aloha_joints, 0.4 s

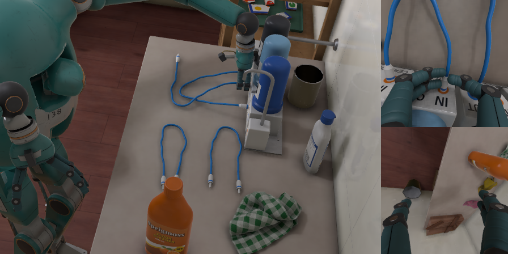R joints 55 101 -16 137 96 -93 20, 346 -335 284, 41 -12 -90, 74 62 25, 126, tips 0 -75 146, 12 74 147, -12 74 147. L joints 52 73 -44 74 84 -80 -55, 507 485 45, 11 -4 -99, -42 90 -8, 5, tips 0 14 129, 12 -5 131, -12 -11 131. Torso joints 485. Camera 861 -944 1309, -24 66 -71, 90 43 9
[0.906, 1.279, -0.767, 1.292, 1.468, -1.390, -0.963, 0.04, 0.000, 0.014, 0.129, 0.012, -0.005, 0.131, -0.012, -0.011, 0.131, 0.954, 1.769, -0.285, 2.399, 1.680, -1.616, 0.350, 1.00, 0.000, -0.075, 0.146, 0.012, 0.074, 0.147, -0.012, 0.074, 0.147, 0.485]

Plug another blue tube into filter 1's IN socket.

[0.907, 1.277, -0.767, 1.290, 1.467, -1.389, -0.964, 0.18, 0.000, 0.020, 0.129, 0.012, -0.019, 0.131, -0.012, -0.020, 0.131, 0.954, 1.770, -0.285, 2.400, 1.681, -1.616, 0.349, 1.00, 0.000, -0.075, 0.146, 0.012, 0.074, 0.147, -0.012, 0.074, 0.147, 0.485]
